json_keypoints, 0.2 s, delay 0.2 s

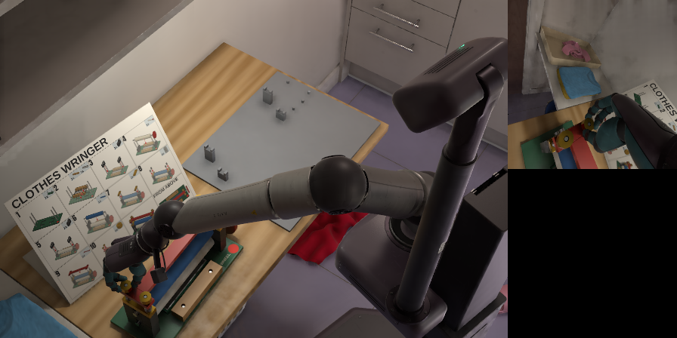R 363 563 175, 1 0 -100, 58 81 1, 11, tips 18 34 124, 26 65 126, 4 55 122, -10 43 56, -22 42 51. Base. Camera -412 837 1534, 49 -39 -78, -62 -78 0
{"arm": {"points": [362.4, 562.6, 295.0, 354.0, 550.2, 174.9, 372.1, 575.7, 175.1], "thumb": [17.6, 33.8, 123.6], "index": [26.3, 64.9, 125.8], "middle": [4.3, 55.2, 121.9], "ring": [-10.4, 43.1, 55.9], "little": [-22.1, 41.8, 50.6]}, "base": [0.0, 0.0, 0.000]}

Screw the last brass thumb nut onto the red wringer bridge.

{"arm": {"points": [359.1, 565.6, 297.0, 353.5, 557.9, 176.9, 365.1, 574.2, 177.0], "thumb": [25.2, 61.6, 110.2], "index": [21.1, 46.3, 118.9], "middle": [5.6, 48.9, 119.0], "ring": [-10.8, 42.6, 55.6], "little": [-21.7, 41.8, 50.5]}, "base": [0.0, 0.1, 0.000]}
